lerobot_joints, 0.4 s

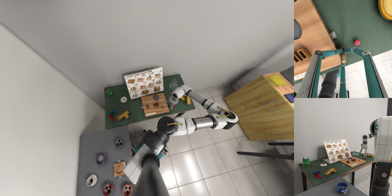R joints 91 136 -108 125 -101 74 -10, 120 -517 33, 0 0 -100, -100 -1 0, 6, tips 0 -7 199, 8 4 199, -10 5 199. Torso joints 344. Base. Head -48 64. Camera 49 -57 1048, 29 -32 -90, -74 -67 0
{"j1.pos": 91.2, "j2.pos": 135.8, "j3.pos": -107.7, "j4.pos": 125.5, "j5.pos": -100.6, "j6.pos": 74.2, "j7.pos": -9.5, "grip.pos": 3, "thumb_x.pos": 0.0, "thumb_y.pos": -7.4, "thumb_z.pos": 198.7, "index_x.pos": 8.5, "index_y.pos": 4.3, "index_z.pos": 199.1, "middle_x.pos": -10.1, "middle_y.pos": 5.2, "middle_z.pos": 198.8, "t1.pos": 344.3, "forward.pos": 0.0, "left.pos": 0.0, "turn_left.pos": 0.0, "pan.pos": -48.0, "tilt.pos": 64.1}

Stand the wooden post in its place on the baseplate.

{"j1.pos": 90.6, "j2.pos": 134.9, "j3.pos": -103.0, "j4.pos": 128.0, "j5.pos": -98.1, "j6.pos": 77.8, "j7.pos": -6.6, "grip.pos": 0, "thumb_x.pos": 0.0, "thumb_y.pos": 1.6, "thumb_z.pos": 195.5, "index_x.pos": -4.9, "index_y.pos": -3.3, "index_z.pos": 193.7, "middle_x.pos": 3.9, "middle_y.pos": -2.6, "middle_z.pos": 193.5, "t1.pos": 344.4, "forward.pos": -0.1, "left.pos": 0.0, "turn_left.pos": 0.0, "pan.pos": -47.9, "tilt.pos": 64.0}
